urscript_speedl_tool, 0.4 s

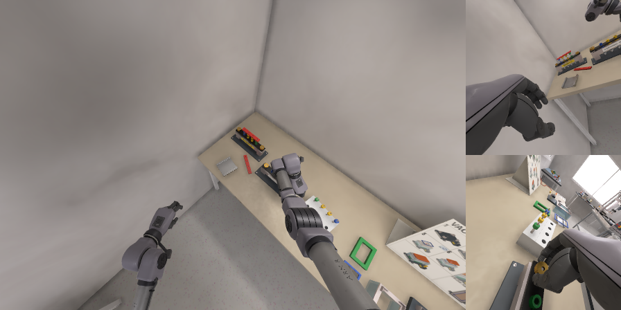R 352 861 243, 1 100 1, 56 0 -83, 24, tips 16 27 125, 22 65 125, 5 68 125, -12 42 57, -27 39 52. L -255 760 99, 9 94 33, -24 34 -91, 38, tips 15 -20 125, 23 -73 125, 5 -73 125, -11 -40 66, -27 -37 59. Base. Head 0 62. Camera 968, 0 88 47, 100 0 0

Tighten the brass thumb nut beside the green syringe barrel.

speedl(in_tool([0.000, 0.000, 0.000, 0.00, 0.00, 0.00]), a=5) # right
rq_move(162) # right
set_thumb([-0.005, -0.023, 0.001]) # right
set_index([0.003, 0.017, 0.001]) # right
set_middle([0.000, 0.009, -0.001]) # right
set_ring([0.000, -0.004, 0.014]) # right
set_little([-0.001, -0.003, 0.011]) # right
speedl(in_tool([0.000, 0.000, 0.000, 0.00, 0.00, 0.00]), a=5) # left
rq_move(155) # left
set_thumb([0.000, 0.000, 0.000]) # left
set_index([0.000, 0.000, 0.000]) # left
set_middle([0.000, 0.000, 0.000]) # left
set_ring([0.000, 0.000, 0.000]) # left
set_little([0.000, 0.000, 0.000]) # left
set_base([0.000, 0.000, 0.000])
set_head([0.00, 0.00])
